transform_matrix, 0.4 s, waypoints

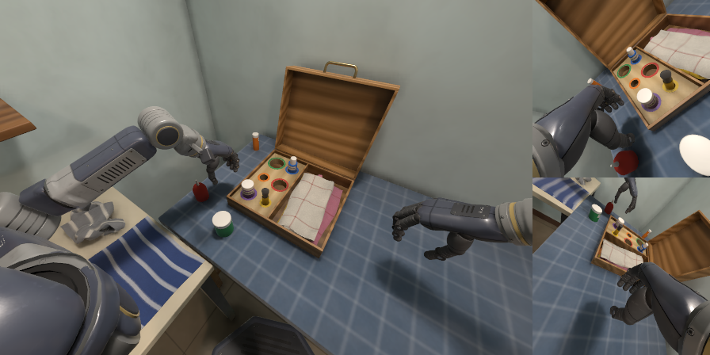R 336 -246 163, 0 0 -100, 57 82 0, 41, tips 15 19 124, 21 75 125, 4 75 125, -13 75 122, -27 78 109. L 491 224 120, 0 0 -100, -87 49 0, 60, tips 15 -9 124, 21 -85 126, 4 -85 126, -13 -85 121, -27 -87 109. Base. Head 11 46. Camera 111 16 532, 68 14 -72, 20 -98 0
right matrix: -0.819 0.574 -0.005 0.336 0.574 0.819 0.000 -0.246 0.004 -0.003 -1.000 0.163; gripper: 0.041; thumb: 0.015 0.019 0.124; index: 0.021 0.075 0.125; middle: 0.004 0.075 0.125; ring: -0.013 0.075 0.122; little: -0.027 0.078 0.109
left matrix: -0.489 -0.872 -0.002 0.491 -0.872 0.489 0.004 0.224 -0.003 0.004 -1.000 0.120; gripper: 0.060; thumb: 0.015 -0.009 0.124; index: 0.021 -0.085 0.126; middle: 0.004 -0.085 0.126; ring: -0.013 -0.085 0.121; little: -0.027 -0.087 0.109
base: 0.000 0.000 0.000
head: 0.199 0.800

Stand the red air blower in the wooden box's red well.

right matrix: -0.819 0.574 -0.005 0.337 0.574 0.819 0.000 -0.246 0.004 -0.003 -1.000 0.163
left matrix: -0.638 -0.770 -0.003 0.480 -0.770 0.638 0.002 0.317 0.000 0.003 -1.000 0.110; gripper: 0.064; thumb: 0.015 -0.008 0.124; index: 0.021 -0.086 0.126; middle: 0.004 -0.086 0.125; ring: -0.013 -0.086 0.121; little: -0.027 -0.088 0.109
base: 0.000 0.000 0.001
